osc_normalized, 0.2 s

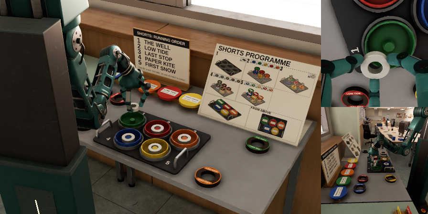R 473 -57 72, 1 0 -100, -51 86 0, 44, tips 0 -30 153, 27 16 152, -26 15 152. Base. Camera -874 -559 954, 81 24 -53, 26 -96 -2

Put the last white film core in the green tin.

[-0.135, -0.019, -0.014, -0.003, -0.004, 0.180, 0.60, 0.000, 0.000, 0.000, 0.000, 0.000, 0.000, 0.000, 0.000, 0.000, 0.000, 0.000, 0.000]
